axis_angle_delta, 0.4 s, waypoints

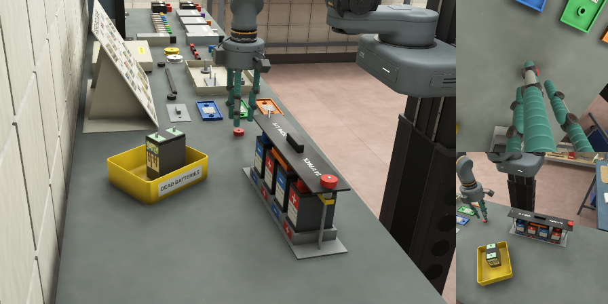R 477 -13 52, 0 0 -100, -45 -89 0, 42. Camera 779 1178 561, -20 -87 -45, -98 21 4

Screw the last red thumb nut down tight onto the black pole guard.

position: 0.0 -0.1 -3.6; rotation: 0.44 0.87 -0.23 0.1
